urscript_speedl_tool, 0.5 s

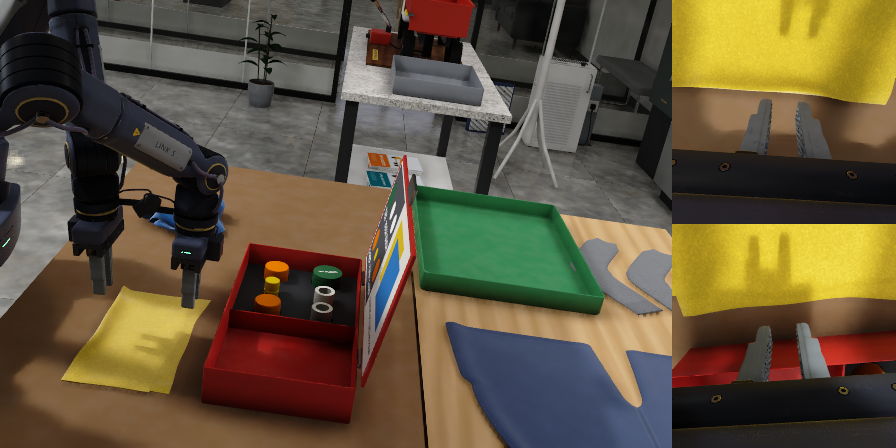R -153 656 1156, 0 100 0, 6 0 100, 22. L -299 656 1166, 9 100 0, -6 0 -100, 22. Base. Camera 1573, 5 39 92, 99 -13 0

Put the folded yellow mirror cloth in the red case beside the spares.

speedl(in_tool([0.014, 0.015, 0.145, 0.00, 0.01, -0.04]), a=5) # right
rq_move(127) # right
speedl(in_tool([0.012, -0.006, 0.141, 0.00, 0.01, -0.05]), a=5) # left
rq_move(128) # left
set_base([0.000, 0.000, 0.000])
